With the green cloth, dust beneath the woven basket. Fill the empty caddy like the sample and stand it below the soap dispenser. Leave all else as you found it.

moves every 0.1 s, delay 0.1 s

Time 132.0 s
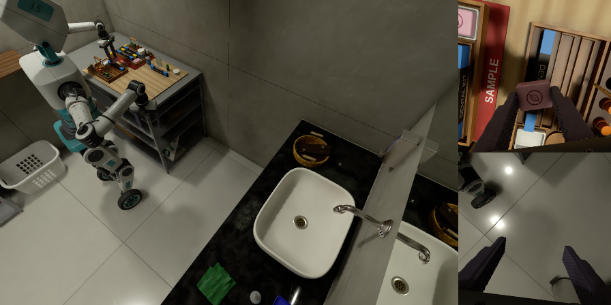C552 R390746480500600500600500503087e352693417 L264774686500600500469500405050e204699643

L451501526500518501500
L454507525500517501500
L460513522500514500500
L476516513500509500500
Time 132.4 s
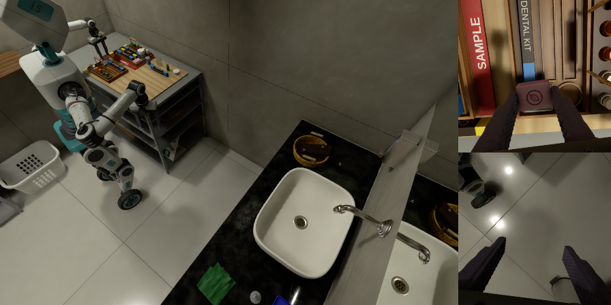C552 R390746480500600500600500503087e352693417 L243776697500600499446500416050e196700640

L492516505
L500510501
hold
hold
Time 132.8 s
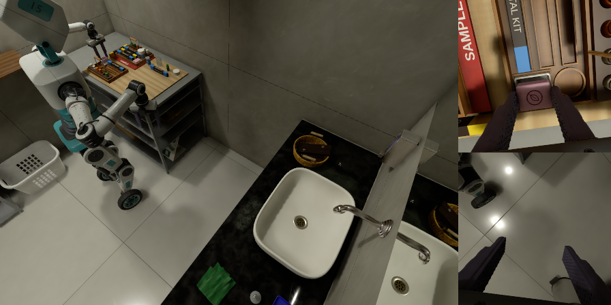C552 R390746480500600500600500503087e352693417 L239781700500600499442500419050e195702640

hold
L500502500501500500500
L500506500
L500509500
L501509501
